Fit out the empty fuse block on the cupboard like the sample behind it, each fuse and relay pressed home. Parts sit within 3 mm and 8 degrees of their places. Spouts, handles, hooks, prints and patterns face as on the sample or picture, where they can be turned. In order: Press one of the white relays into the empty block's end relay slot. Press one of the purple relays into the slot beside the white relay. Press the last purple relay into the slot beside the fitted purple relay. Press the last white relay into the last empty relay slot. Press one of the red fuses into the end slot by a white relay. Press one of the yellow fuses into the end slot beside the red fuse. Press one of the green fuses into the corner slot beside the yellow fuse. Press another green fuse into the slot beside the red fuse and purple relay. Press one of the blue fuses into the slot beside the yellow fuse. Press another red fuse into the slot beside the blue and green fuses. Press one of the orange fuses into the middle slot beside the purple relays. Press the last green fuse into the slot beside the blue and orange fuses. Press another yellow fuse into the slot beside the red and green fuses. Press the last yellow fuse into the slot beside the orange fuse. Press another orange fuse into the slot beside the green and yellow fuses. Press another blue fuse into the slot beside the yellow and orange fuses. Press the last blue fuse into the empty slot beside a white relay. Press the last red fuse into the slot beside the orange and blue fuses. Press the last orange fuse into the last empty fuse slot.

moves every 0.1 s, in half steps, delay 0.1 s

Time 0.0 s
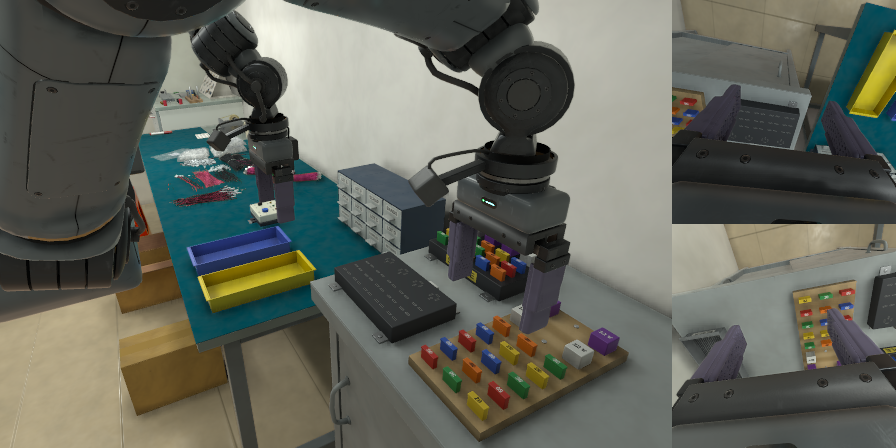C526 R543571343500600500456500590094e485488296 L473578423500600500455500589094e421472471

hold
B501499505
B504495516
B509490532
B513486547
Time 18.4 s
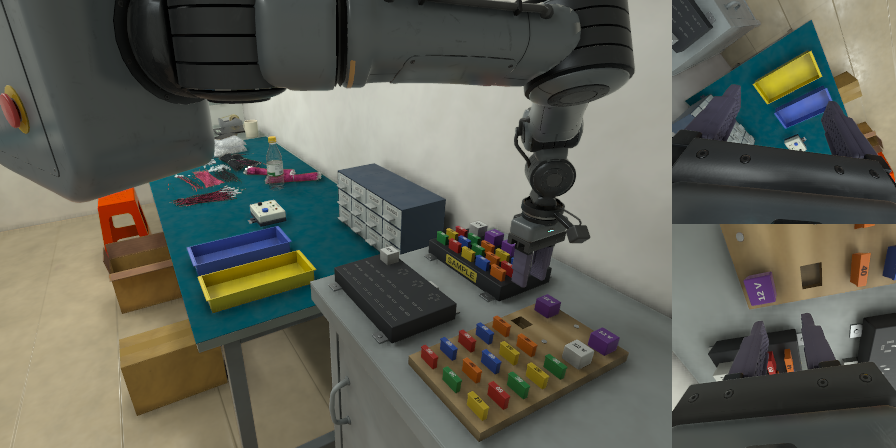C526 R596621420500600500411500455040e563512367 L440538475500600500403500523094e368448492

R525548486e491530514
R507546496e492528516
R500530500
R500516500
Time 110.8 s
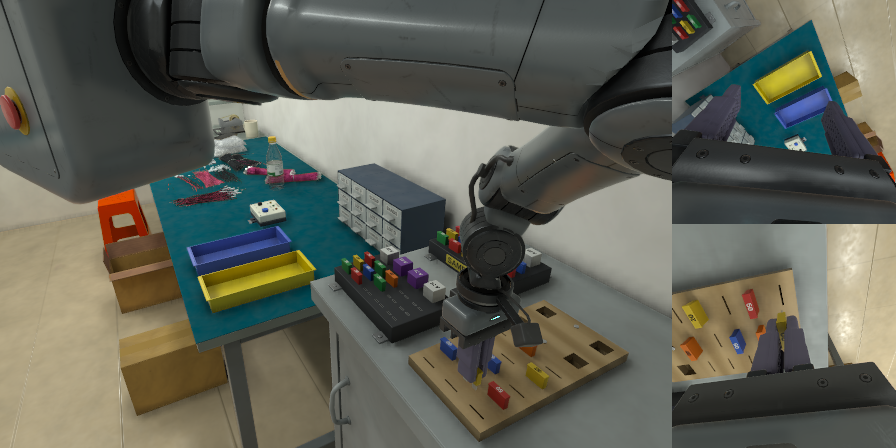C526 R546617368500600500410500456009e551510308 L440538475500600500403500523094e368448492

R456492591
R456494593
R454498591
R456498593
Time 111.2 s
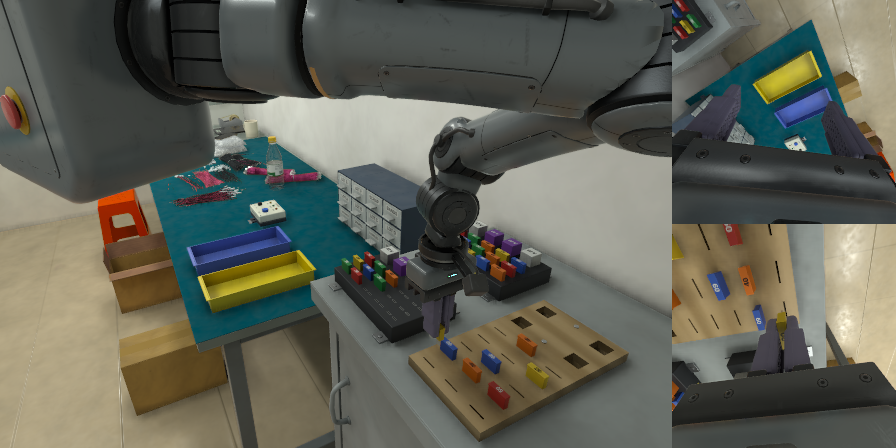C526 R536615388500600500410500456009e561513331 L440538475500600500403500523094e368448492

R454496591
R454496591
R454496591e503506616
R456496591
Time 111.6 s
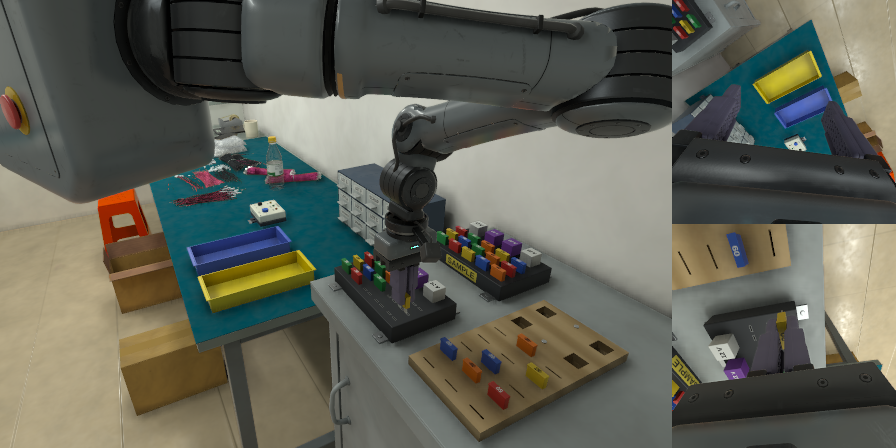C526 R526615409500600500410500456009e564516357 L440538475500600500403500523094e368448492

R457502588
R458510582
R468522565
R481536540
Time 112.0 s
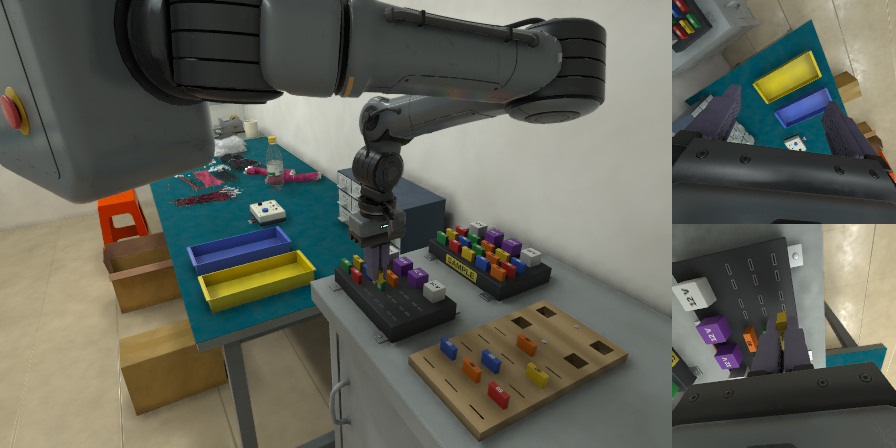C526 R517616428500600500410500456009e560519378 L440538475500600500403500523094e368448492

R490536519
R498526507
R500512502
R500504498
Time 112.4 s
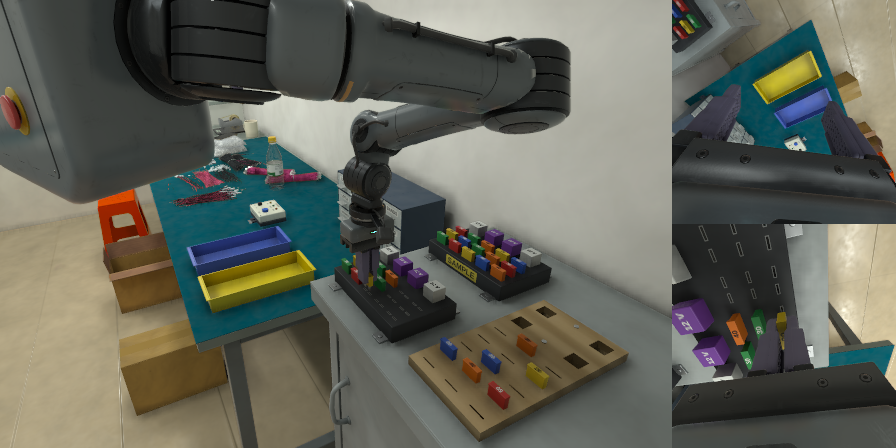C526 R515623432500600500410500456009e558523381 L440538475500600500403500523094e368448492

hold
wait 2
R500502500
R500506500
R500508500
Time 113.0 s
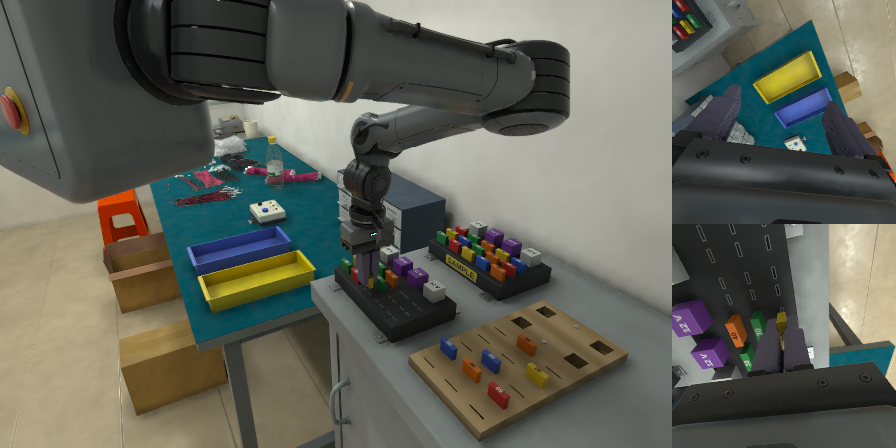C526 R515623431500600500410500456009e558523381 L440538475500600500403500523094e368448492

R500512502
R500518502e497504505
R500524500e497506505
R500526500
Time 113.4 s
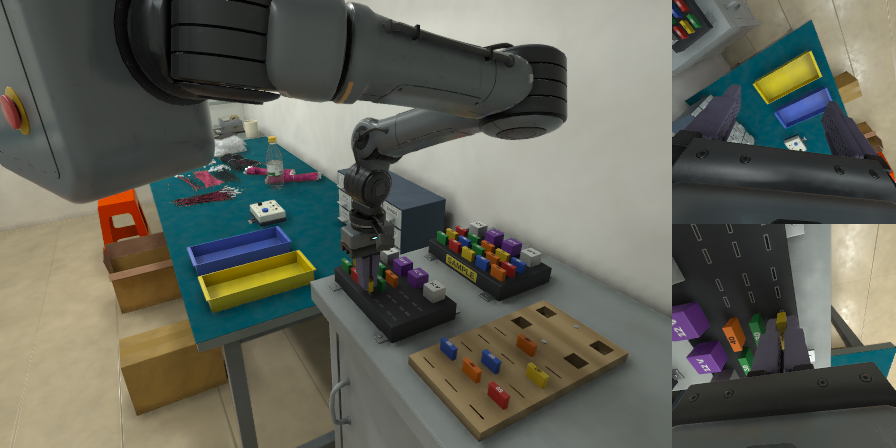C526 R515626431500600500410500455009e557524382 L440538475500600500403500523094e368448492

R500526500
R500524500
R500516500
R500508500
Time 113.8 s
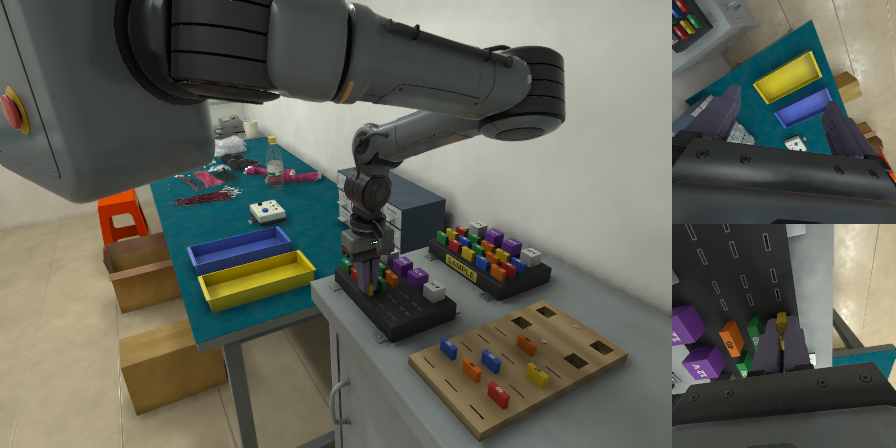C526 R515627432500600500411500455009e557525382 L440538475500600500403500523094e368448492

R500500500
hold
R500498500
hold
hold
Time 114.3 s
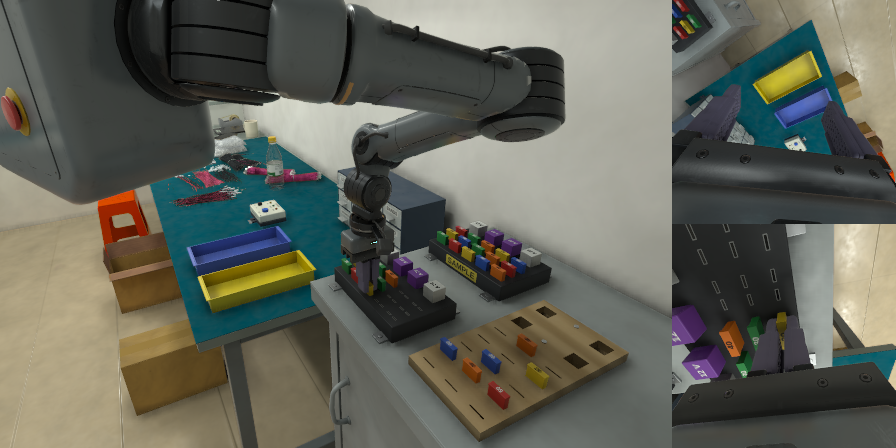C526 R515627432500600500410500456009e557525382 L440538475500600500403500523094e368448492

R500498500500500500510
R500498500500500500509
hold
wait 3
R500496500
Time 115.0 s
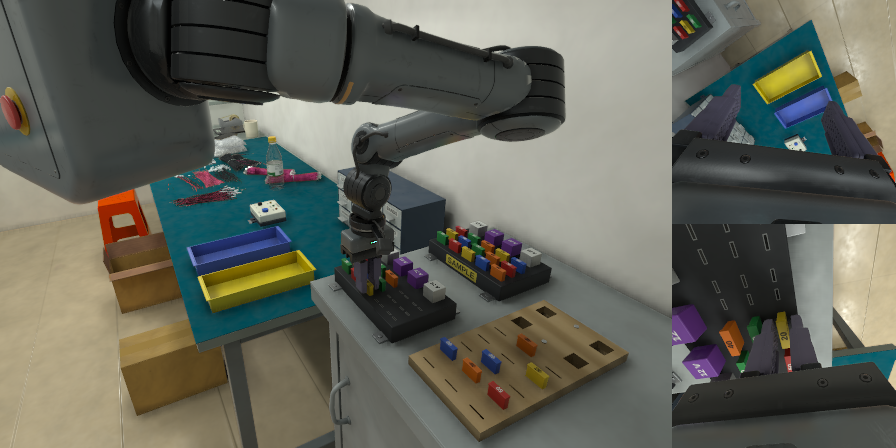C526 R515627431500600500410500456018e557525382 L440538475500600500403500523094e368448492

R500484500
R505470497
R514458488
R526460473
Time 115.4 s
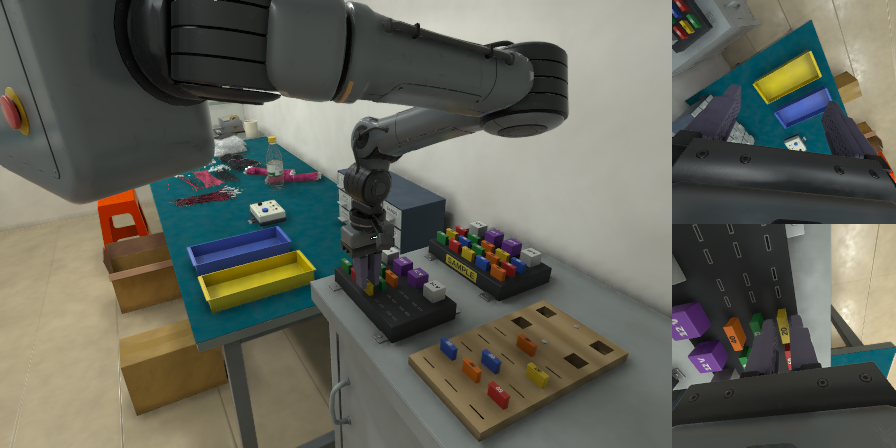C526 R516622431500600500410500456018e559521379 L440538475500600500403500523094e368448492

R548472453
R564488439e523476414
R570498434e517476409
R574502433
